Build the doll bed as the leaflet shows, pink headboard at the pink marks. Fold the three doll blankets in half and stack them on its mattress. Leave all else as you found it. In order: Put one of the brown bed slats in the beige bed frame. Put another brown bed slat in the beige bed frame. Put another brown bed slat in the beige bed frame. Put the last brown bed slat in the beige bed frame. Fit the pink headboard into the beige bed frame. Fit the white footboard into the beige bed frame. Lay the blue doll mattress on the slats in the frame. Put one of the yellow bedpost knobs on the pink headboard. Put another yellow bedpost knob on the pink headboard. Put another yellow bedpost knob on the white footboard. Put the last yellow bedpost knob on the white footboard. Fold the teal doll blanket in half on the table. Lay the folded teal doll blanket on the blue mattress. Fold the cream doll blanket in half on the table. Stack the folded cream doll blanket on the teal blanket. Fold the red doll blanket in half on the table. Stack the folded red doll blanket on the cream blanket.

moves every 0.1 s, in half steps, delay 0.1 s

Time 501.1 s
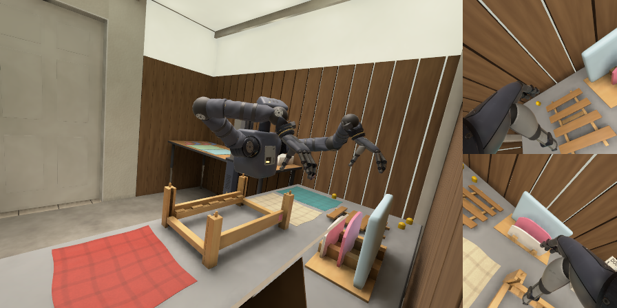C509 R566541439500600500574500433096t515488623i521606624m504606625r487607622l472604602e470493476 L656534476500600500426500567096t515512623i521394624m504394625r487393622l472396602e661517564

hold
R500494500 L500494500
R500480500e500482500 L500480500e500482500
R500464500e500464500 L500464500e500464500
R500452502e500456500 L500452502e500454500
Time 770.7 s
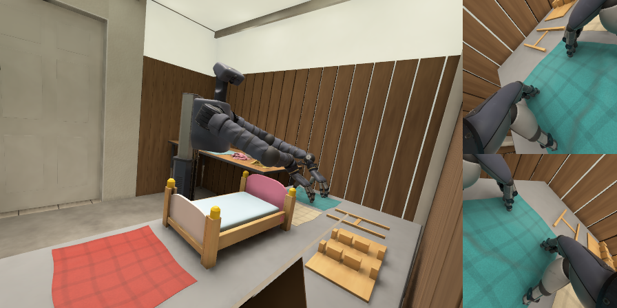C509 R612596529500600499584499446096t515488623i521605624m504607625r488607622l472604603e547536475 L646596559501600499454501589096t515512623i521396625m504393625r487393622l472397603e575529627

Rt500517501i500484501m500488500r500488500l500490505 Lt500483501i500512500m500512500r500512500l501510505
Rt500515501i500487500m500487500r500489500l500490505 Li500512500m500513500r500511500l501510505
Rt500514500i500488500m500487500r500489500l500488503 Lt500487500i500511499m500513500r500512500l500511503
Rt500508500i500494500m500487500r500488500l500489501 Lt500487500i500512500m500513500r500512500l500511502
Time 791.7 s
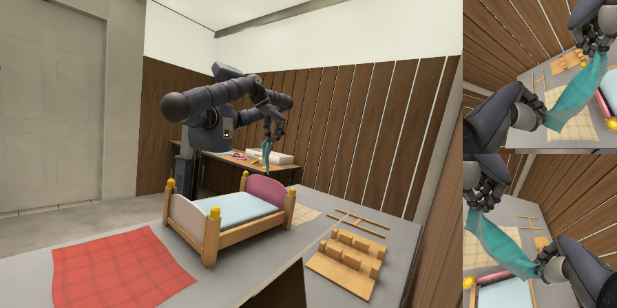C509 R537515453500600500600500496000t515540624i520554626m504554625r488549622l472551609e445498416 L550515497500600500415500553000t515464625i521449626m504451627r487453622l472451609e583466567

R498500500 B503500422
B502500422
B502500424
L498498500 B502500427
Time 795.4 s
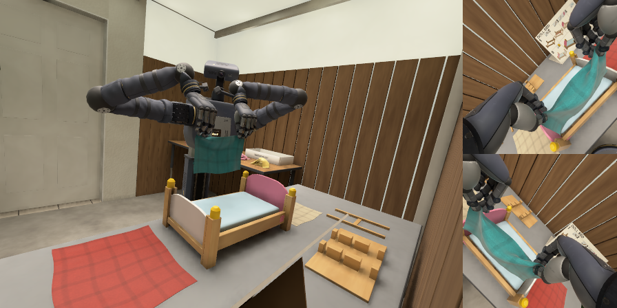C509 R478517432500600500584500446000t515540624i520554626m504554625r488549622l472551609e382499445 L511517463500600500454500589000t515464625i521449626m504451627r487453622l472451609e577467509

R498536500 L498536498
R498546498500502500500 L498544498500502500500
R496552498 L498552498
R496554500 L500554498
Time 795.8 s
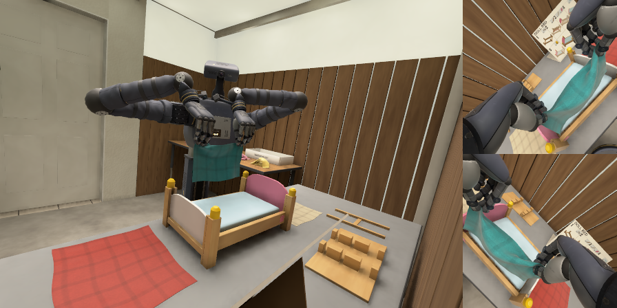C509 R477526432500600500584500445000t515540624i520554626m504554625r488549622l472551609e379501447 L511526463500600500455500589000t515464625i521449626m504451627r487453622l472451609e577471507

R498552500 L500552498
R502552496 L501552494
R505550489 L505552489500502500500e501522492
R512548483500502500500 L514546482
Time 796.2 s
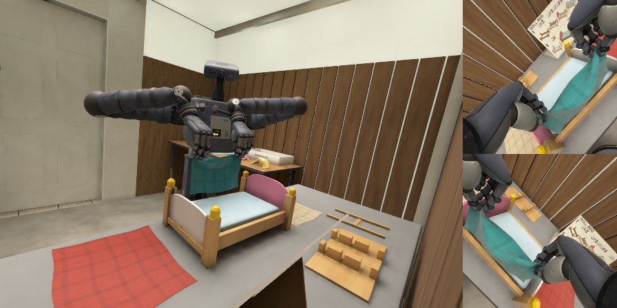C509 R477538431500600500584500445000t515540624i520554626m504554625r488549622l472551609e377504449 L511538461500600500455500590000t515464625i521449626m504451627r487453622l472451609e577477504

R519542476 L521540475
R527538473502500504500 L527538473502500502500
R529536469505500507500 L529536471507500505500
R528534467511500511500 L528534467511500511500
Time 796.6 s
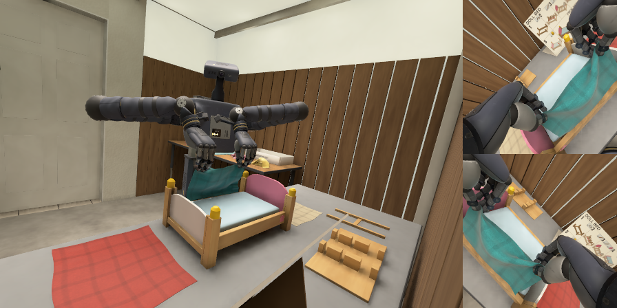C509 R482547425497600503583504445000t515540624i520554626m504554625r488549622l472551609e383507444 L516547456498600503456497590000t515464625i521449626m504451627r487453622l472451609e581483505

R527532469516500512500 L529534469514500515500
R527532471516500514500e552506466 L529532471516500514500
R527530473516500514500 L527530471516500514500e515526508
R525528473516500514500 L525528471516500516500
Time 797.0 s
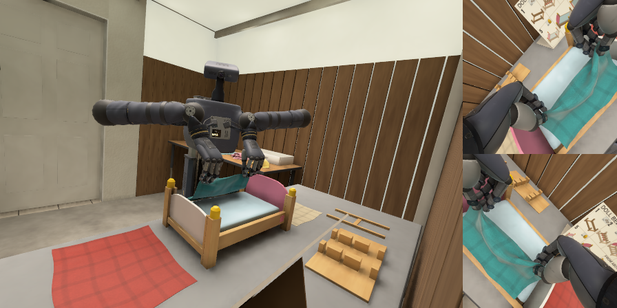C509 R488554419487598515582519446000t515540624i520554626m504554625r488549622l472551609e394509437 L522554449488598515457481588000t515464625i521449626m504451627r487453622l472451609e585490507

R521528475516500514500 L521526475516500514500
R512518484509500509500 L512516484509500509500
hold
hold
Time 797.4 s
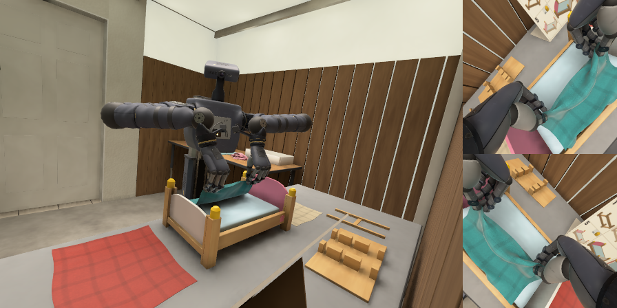C509 R491558416480595522580529448000t515540624i520554626m504554625r488549622l472551609e401510433 L525557446480596522459471587000t515464625i521449626m504451627r487453622l472451609e587494508

L498498502
hold
hold
R502500498
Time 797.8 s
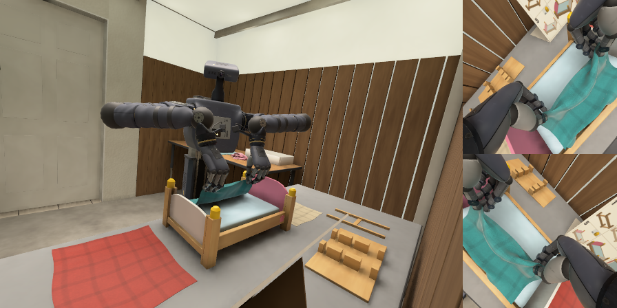C509 R490557416480596522581528448000t515540624i520554626m504554625r488549622l472551609e401510434 L525557446481596522459472587000t515464625i521449626m504451627r487453622l472451609e587494508

L500498500
hold
hold
hold
R511512489509500507500 L511512489509500507500
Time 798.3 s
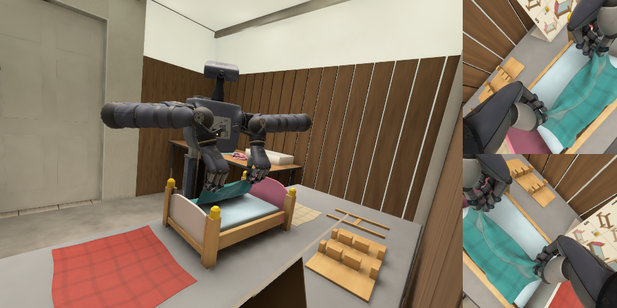C509 R490557416480596522581528448000t515540624i520554626m504554625r488549622l472551609e401510433 L525557446481596522459472587000t515464625i521449626m504451627r487453622l472451609e587494508

R520524478516500512500 L520524478516500512500
R523528473518500516500 L523530473518500516500
R521528475518500516500 L521528475518500516500
R520524478516500516500 L520524478516500514500
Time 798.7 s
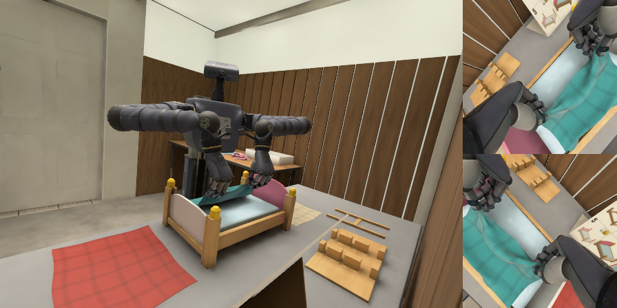C509 R494562412472590532577542452000t515540624i520554626m504554625r488549622l472551609e413512430 L528562442472590532462459583000t515464625i521449626m504451627r487453622l472451609e586500507

R518524478516500514500 L518522480516500514500
R520524478516500514500 L520524480518500516500
R520524480516500516500 L520524480518500514500
R518520482514500515500 L518522480514498513500
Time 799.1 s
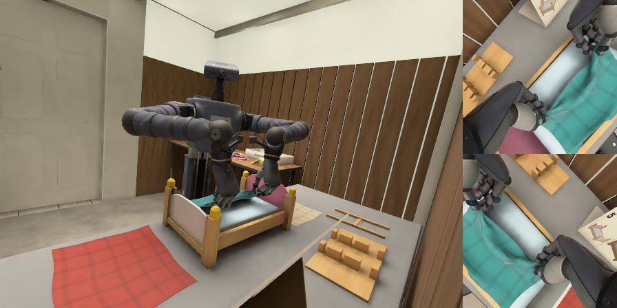C509 R498567407462582543572556458000t515540624i520554626m504554625r488549622l472551609e427514428 L532567438462581544468444576000t515464625i521449626m504451627r487453622l472451609e583507504

R514516484511500511500 L512516484511498511500
R509510491509500505500 L509512491507500507500
R504506496504500504500 L505506493504500504500
R502504498
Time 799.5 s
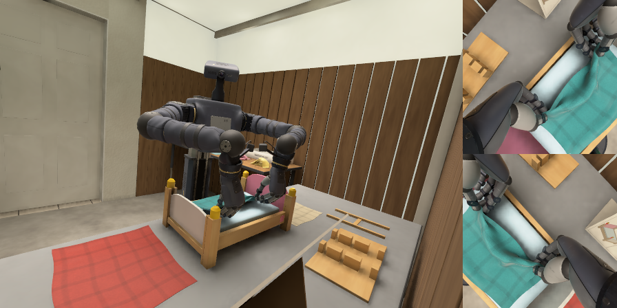C509 R500570405456575550567564463000t515540624i520554626m504554625r488549622l472551609e436515427 L534570435456575550472436571000t515464625i521449626m504451627r487453622l472451609e581510502

hold
hold
hold
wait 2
R498500500
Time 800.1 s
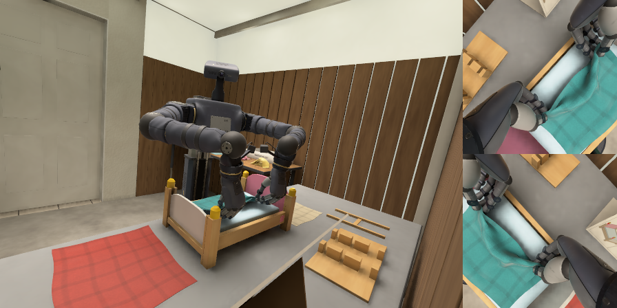C509 R500570405456575550567564463000t515540624i520554626m504554625r488549622l472551609e436515427 L535570435456575550471436571000t515464625i521449626m504451627r487453622l472451609e581510502

L498498502
hold
L500500500
hold
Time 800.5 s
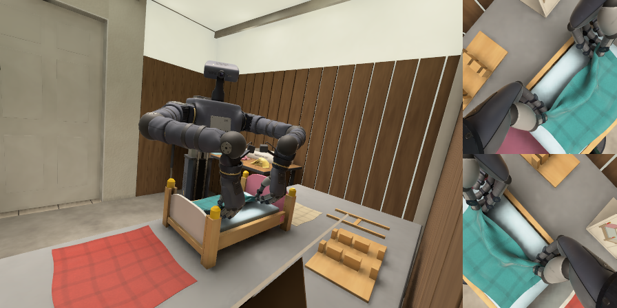C509 R500570405456575550567564463000t515540624i520554626m504554625r488549622l472551609e436515427 L534570435456575550471436571000t515464625i521449626m504451627r487453622l472451609e581510502

hold
hold
R502500498502500502500 L502500500500502502500
R504500496 L506500497502502502500
R507502491502500502500 L511502493504500502500
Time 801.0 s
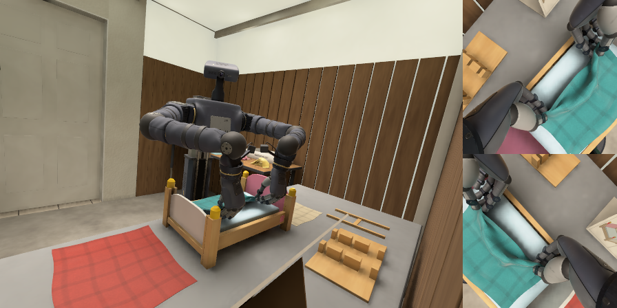C509 R500570404455574551567565464000t515540624i520554626m504554625r488549622l472551609e437515427 L535570435456574551473435571000t515464625i521449626m504451627r487453622l472451609e580510502

R511502489502500504500 L513504490502500504500
R511502487504500504500 L513504490502500504500
R509502489 L513502492504500504500
R505502491502500502500 L509500495
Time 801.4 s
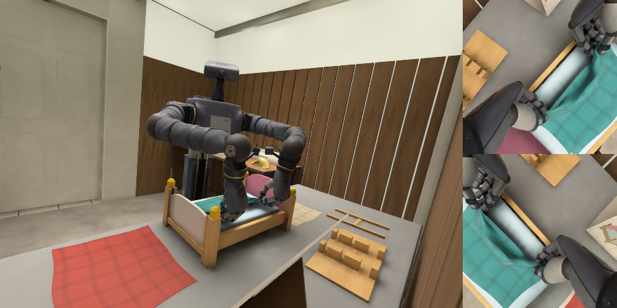C509 R503571402454572553565567465000t515540624i520554626m504554625r488549622l472551609e443515428 L538570433454571553474432569000t515464625i521449626m504451627r487453622l472451609e578511501

R501502494 L506500497
R502500498500500502500 L504500500
hold
R500500500
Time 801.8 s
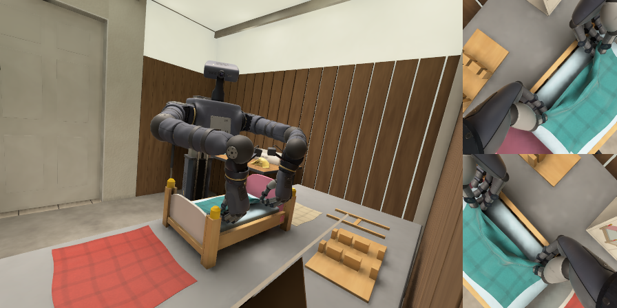C509 R503571401453571553564568466000t515540624i520554626m504554625r488549622l472551609e445515428 L539570432454571553474432569000t515464625i521449626m504451627r487453622l472451609e578511501

hold
L500500500
hold
Rt501514495i500492497m500497498r500502500l500502500 Lt502483494i499508497m500505497r500498500l500498500
Rt500502498i500501499m500504499r499509501l499507501 Lt501494497i500498499m500495498r500491501l498492501
Rt500489500i500512500m500512500r500517501l499515501 Lt500507499i500488500m500484499r500479502l499482501
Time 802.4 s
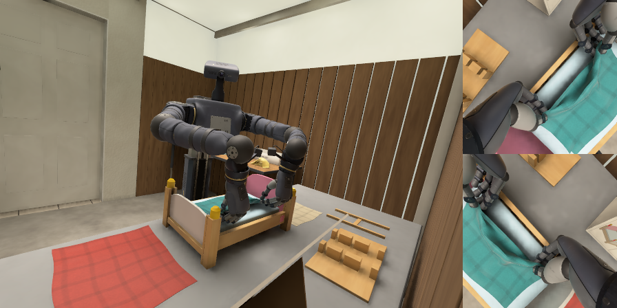C509 R503571401453571553564568466000t515540624i521555626m504556625r487552622l472553609e445515428 L539570432454571553474432569000t515464624i521448626m503450626r487450622l472448609e578511501

Rt500484500i500515500m500513500r500519501l500517500 L500500500t500512500i500483501r500481500l500481500
Rt500484501i500513500m500511501r501512499 Lt500514501i500484500m501485500r500487499
Rt500492501i500506500m500508501r500505499l501507499 Lt500507501i500492500m500492500l501493499
Rm500507501r500502499
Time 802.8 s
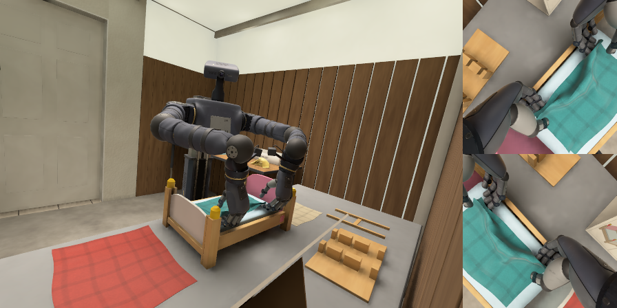C509 R503570401453571553564568466029t515524624i521569625m504567625r488569622l472570609e445515428 L539570432454571553474432569029t515476624i521431626m504433625r487431622l472429609e578511501

Rm500506501
Lm500498501
Rm500505501
Lm500498500
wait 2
R504492498500500498500 L502490498e500486498
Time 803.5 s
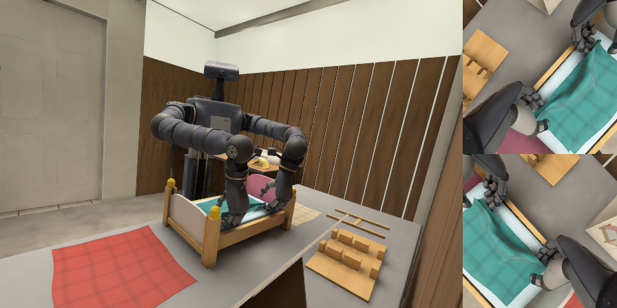C509 R503571401453571553564568465031t515524625i521570625m504570625r488570622l472571609e445515428 L539570432454571553474432569031t515476625i521431626m504430625r487430622l472428609e578511501

R506478495498500496500 L504476496498500498500
R506460495493500495500m500500501 L505460493493500493500m500501500
R502448498489500491500m500497500 L504450498489500489500
R496442502484500486500 L498442502484500486500
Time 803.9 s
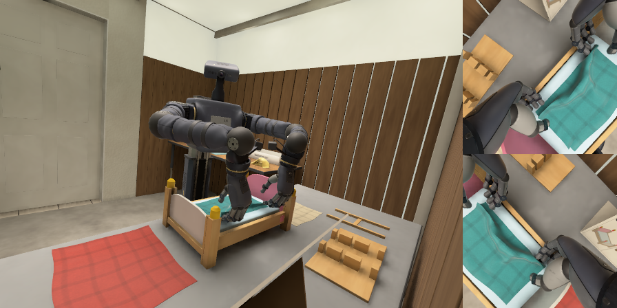C509 R504563400457575549567564462032t515524625i521570625m504572626r488570622l472571609e441512427 L540563431457575550471437572031t515476625i521431626m504430625r487430622l472428609e580505501

R491442509480500482500 L491442509480500484500
R487446514480500482500e431478498 L487446514478500482500
R486450516480500482500e432478502 L486450516478500480500
R486452516480500480500 L486452516480500482500
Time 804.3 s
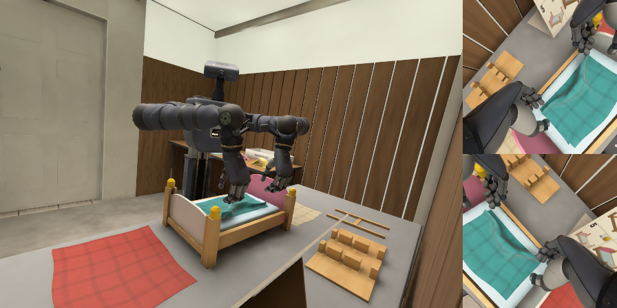C509 R502552402467587536575547454031t515524625i521570625m504570626r488570622l472571609e427507427 L538551433468588536464453581031t515476625i521431626m504430625r487430622l472428609e585496506

R488452516480500480500 L488452516480500482500
R488452516480500482500 L488452516480500482500e508452517
R488452516480500482500 L488452516480500482500
R487458514482500484500 L489460513482500484500
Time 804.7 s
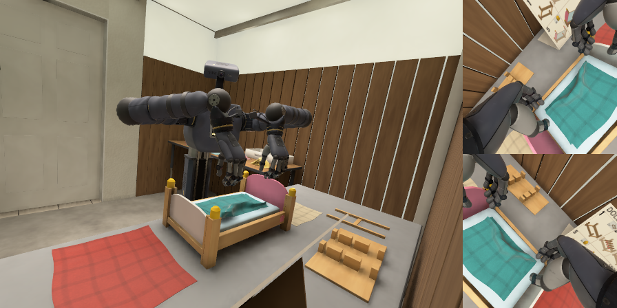C509 R500542405481596522580528448031t515524625i521570625m504570626r488570622l472571609e414505429 L536541436481596522458472587031t515476625i521431626m504430625r487430622l472428609e587486509

R491466511486500487500 L489468511486500487500
R495478507491500491500 L493478507491500491500
R496488502493500495500 L496486502493500495500
R498494500 L498494502
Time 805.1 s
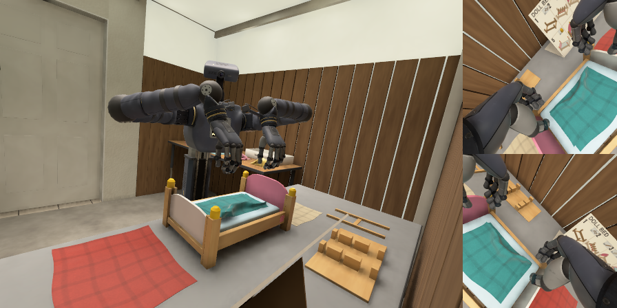C509 R498536406488598513582517446031t515524625i521570625m504570626r488570622l472571609e408504430 L534536437488598513457483588031t515476625i521431626m504431625r487430622l472428609e587482511

hold
L500500500500500500500
hold
R500502502 L500502500
R498510504500498498500 L496510502500502498500
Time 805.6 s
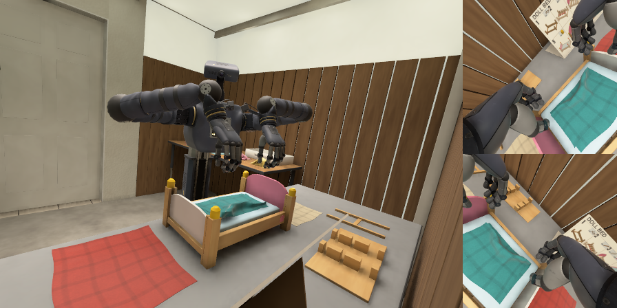C509 R498536406488598513582517446031t515524625i521570625m504570626r488570622l472571609e408504431 L534536437488598513457483589031t515476625i521431626m504431625r487430622l472428609e587482511

R497520508498496496500 L491520505498504496500
R496532515495494494500 L485532508496506496500
R494544519493492495500 L479542508494508497500
R493554523493490493500 L475552511491510495500
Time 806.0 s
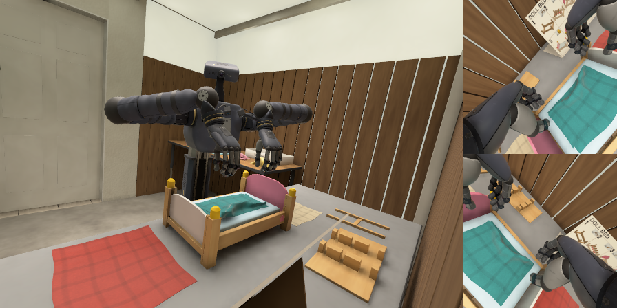C509 R498543409491599509585513449031t515524625i521570625m504570626r488570622l472571609e404507432 L531542439491599510460487591031t515476625i521431626m504431625r487430622l472428609e587485510

R493560525493488491500e466518516 L473560513491512493500e495520489
R491562527493488491500 L471564513491512493500e492522487
R491564527493488493500 L471564513491510493500e490526485
R493564525493490493500 L475564513491510495500
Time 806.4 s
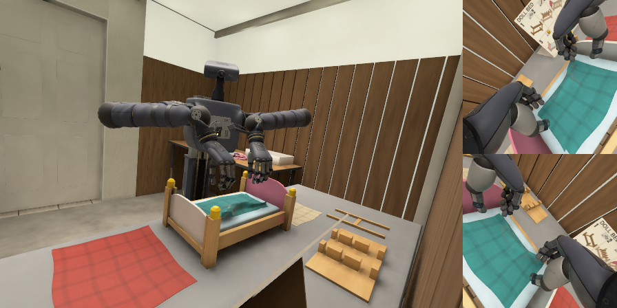C509 R496556414496600503590505456031t515524625i521570625m504570626r488570622l472571609e397512436 L525556441497600504467495594031t515476625i521431626m504431625r487430622l472428609e585490507

R496564519493492495500 L479564510493510495500
R497556512496494496500 L489556505
R498546504 L494546503498502498500
R500534500 L498534500
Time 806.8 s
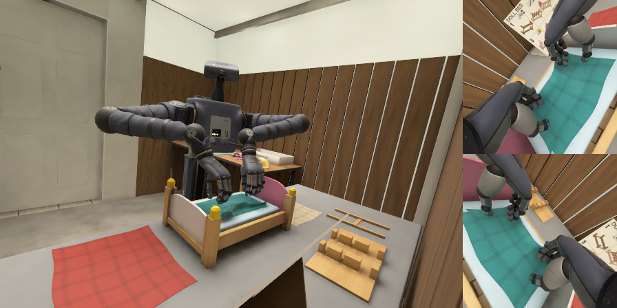C509 R495569417499600500592501460031t515524625i521570625m504570626r488570622l472571609e394516438 L522568442500600501472499596031t515476625i521431626m504431625r487430622l472428609e583497504

R500522500 L500522500
L502510500
R500502500
hold
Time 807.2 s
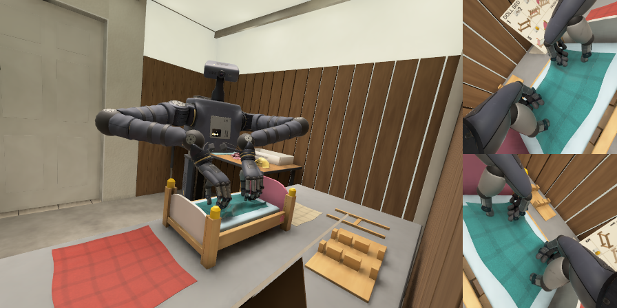C509 R495572417499600500592501460031t515524625i521570625m504570626r488570622l472571609e394517438 L522571442500600500472500596031t515476625i521431626m504431625r487430622l472428609e583499504

hold
R500502500 L500502500
R500504500 L500506502e498498498
R502508502 L500510502e498500498
R502510502 L500512500e498504498
R500510500 L500510500
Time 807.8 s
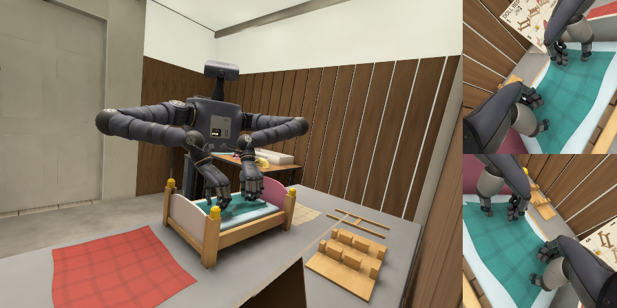C509 R496573417499600500592501460031t515524625i521570625m504570626r488570622l472571609e395518438 L522573443500600501472500596031t515476625i521431626m504431625r487430622l472428609e583500504

R500506500 L502504500
hold
R500502500
Rt499501499 L500504500t500500499i500500499
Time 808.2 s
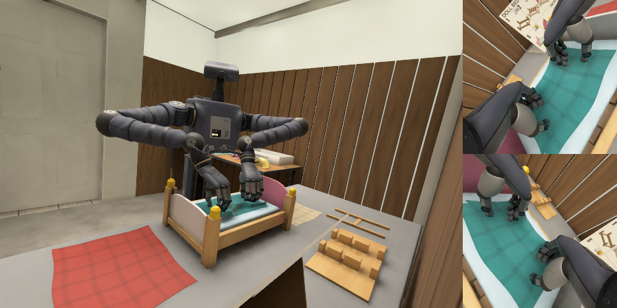C509 R496574417499600500592501460031t515524624i521570625m504570626r488570622l472571609e395518438 L522574443500600500472500596031t515476624i521431625m504431625r487430622l472428609e583500504

hold
Rm500499499
Ri500499500
Lt500496500i500501500m500501500r501505500l501505500
R498502502 L498500502t501490498i500504499m500502499
R494500505i501499500m500500501 L496500504t501484497i500507499m500504499r500504500
R493500507 L496500504t501488497r500502500l500502500
